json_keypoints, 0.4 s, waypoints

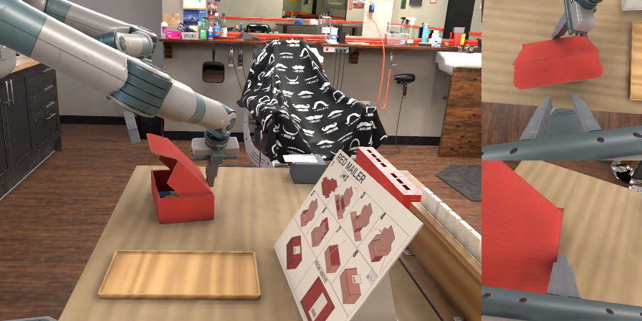R 657 -12 74, -1 47 -88, 100 1 0, 0. L 438 -11 223, 22 0 -97, 1 -100 0, 44. Base. Camera 397 -1377 594, 24 92 -31, 97 -24 3
{"right": {"points": [657.2, -67.9, 180.3, 646.5, -11.7, 74.3, 666.5, -11.6, 74.3]}, "left": {"points": [411.5, -11.3, 340.4, 438.5, -43.0, 223.4, 437.8, 21.1, 223.4]}, "base": [0.0, 0.0, 0.000]}

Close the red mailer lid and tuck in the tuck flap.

{"right": {"points": [656.3, -67.7, 180.4, 646.4, -11.7, 74.2, 666.4, -11.8, 74.2]}, "left": {"points": [452.0, -10.5, 345.8, 481.8, -42.1, 229.5, 481.3, 21.9, 229.6]}, "base": [0.2, -0.1, -0.001]}
